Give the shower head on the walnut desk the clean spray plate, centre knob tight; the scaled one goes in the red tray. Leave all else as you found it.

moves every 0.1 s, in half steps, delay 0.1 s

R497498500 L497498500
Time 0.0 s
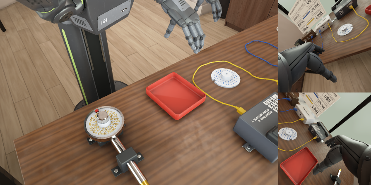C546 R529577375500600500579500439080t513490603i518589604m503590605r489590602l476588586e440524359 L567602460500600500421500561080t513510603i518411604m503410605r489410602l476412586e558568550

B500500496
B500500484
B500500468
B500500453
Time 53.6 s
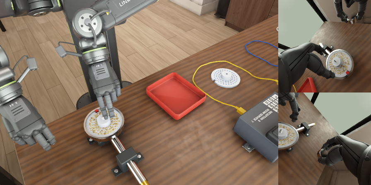C546 R445601316500600500568500427024t513520604i520557605m505557605r491536547l482535543e366552374 L474604342501600501464499593070t513502605i520419606m505419605r491467556l482467551e525547411

hold
hold
hold
hold
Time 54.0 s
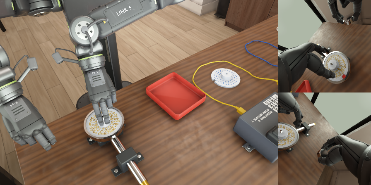C546 R445601316500600500569500427024t513520604i520557605m505557605r491536547l482535543e366552374 L472607341500600501465499594070t513502605i520419606m505419605r491467556l482467551e524552410

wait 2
R503496503 L501498504
R504496504
hold
L501498504
hold
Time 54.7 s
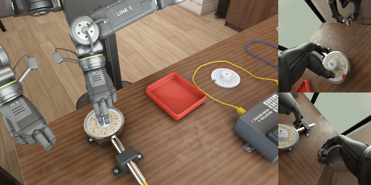C546 R445601316500600500568500427024t513520604i520557605m505557605r491536547l482535543e366551374 L472607341500600500465499594070t513502605i520419606m505419605r491467556l482467551e524552410

hold
L503518503t500497500i500502500m500503500
L504540501t500495500i500504500m500505500e503534494
L504556501t500495500m500505500e503552491
L501558501t500495500i500504500m500505500e500552492
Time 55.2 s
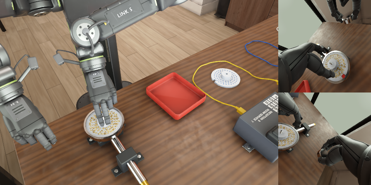C546 R445601316500600500569500427024t513520604i520557605m505557605r491536547l482535543e366551374 L473609341500600500465500594065t513499605i520422606m505422605r491467556l482467551e525554409

L500542503t500495500i500504500m500505500e501538496
Lt500495500i500504500m500505500
Lt500496500i500504500m500505500
Lt500496500i500504500m500505500
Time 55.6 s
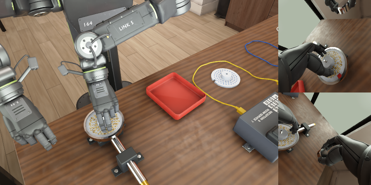C546 R445601316500600500569500427024t513520604i520557605m505557605r491536547l482535543e366551374 L473617341500600500465499594053t513493605i520426606m505428605r491467556l482467551e525560408

Lt500496500i500504500m500505500
Lt500496500i500504500m500505500
Lt500496500i500504500m500505500
Lt500496500i500505500m500505500
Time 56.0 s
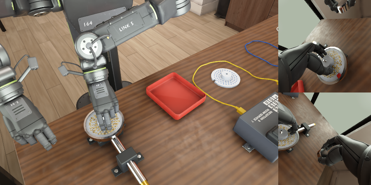C546 R445601316500600500569500427024t513520604i520557605m505557605r491536547l482535543e366551374 L473617341500600500465499594043t513489605i520431606m505434605r491467556l482467551e525561408

Lt500496500i500505500m500505500
Lt500496500i500506500m500505500
Lt500496500i500506500m500505500
Lt500496500i500506500m500501500
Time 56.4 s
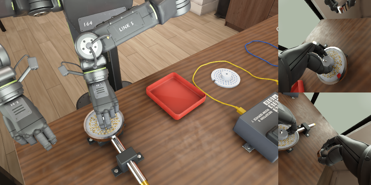C546 R445601316500600500569500427024t513520604i520557605m505557605r491536547l482535543e366551374 L473617341500600500465499594033t513484605i520438606m505440605r491467556l482467551e525561408

Lt500501500i500506500
Lt500497499i500502499m500502499
Lt500491498i500504498m500506498r500499498l501500499
Lt501487497i499505498m500507498r500500497l501500498
Lt501488498
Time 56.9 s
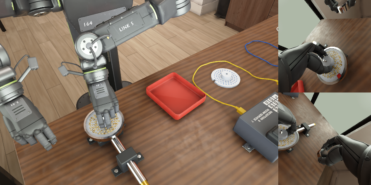C546 R445601316500600500569500427024t513520604i520557605m505557605r491536547l482535543e366551374 L473617341500600500465499594029t513483604i520442605m505442605r491466555l482467550e525561408

Lt501489498r500500498l501500498
L500488503r500500498l501500498
L500472503r500500498
L504452504r500500498l500500498
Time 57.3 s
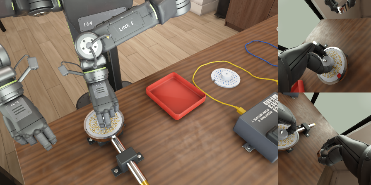C546 R445601316500600500569500427024t513520604i520557605m505557605r491536547l482535543e366551374 L473617341500600500465499594028t513483604i520442605m505442605r492466552l483467547e525560408

L507438507500498500500
L526436519500494500500t501488498i499506499r500500498l500500498e524462515
L556446540500490500500t501486497i499507499m500507498r500500498e544438529
L587464562500486500500t500485497i499508499r500499498l500499498e564414548
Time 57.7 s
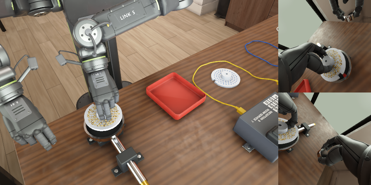C546 R445601316500600500569500427024t513520604i520557605m505557605r491536547l482535543e366551374 L475608342500600500463499593028t513482604i520441605m505442605r492467550l482467545e527556409

L610484579500482500500i499508498e570396565
Ri500494498 L626502588501478499500r500499499e575408575
L632516594503478500500r500499499l500499499e573424579
L633526595503478500500e572444581
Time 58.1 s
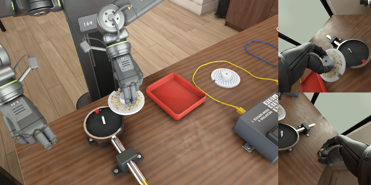C546 R445601316500600500569500427024t513520604i520557605m506557605r491536547l482535543e366551374 L492605353500600499455501589027t513482604i520442605m505442605r492466548l482466544e538542418

L632532594503478500500e575466581
L629536591503478500500e579488579
R500498503 L623538588503478500500r500499499e578506578
L609536577503480500500e569514570
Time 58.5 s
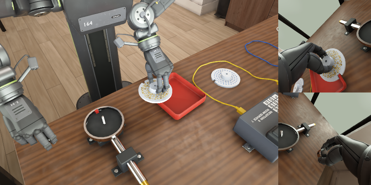C546 R445601316500600500569500427024t513520604i521557605m506557605r491536547l482535543e366552374 L514611367500600500444500583027t513482604i520442605m505442605r492465548l482465543e551535431

L586528564501484499500e555516558
L559518543e536510540
L532510525500494500500e517506522
hold
